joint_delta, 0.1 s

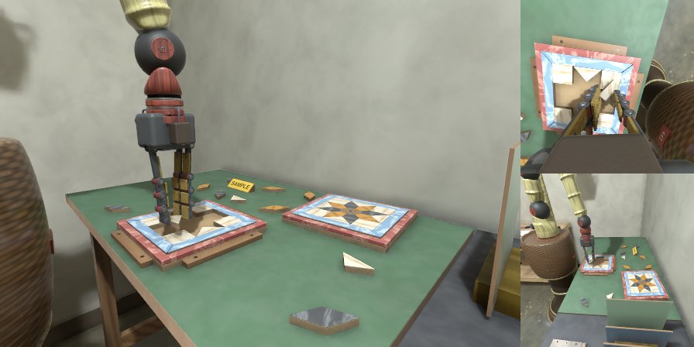R joints 16 6 44 115 0 15 60, 388 -102 888, 1 0 -100, -97 -25 -1, 27. Torso joints 288. Camera 206 -588 1059, 62 76 -20, 78 -63 0

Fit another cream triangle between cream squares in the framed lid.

R467500511514522478592496
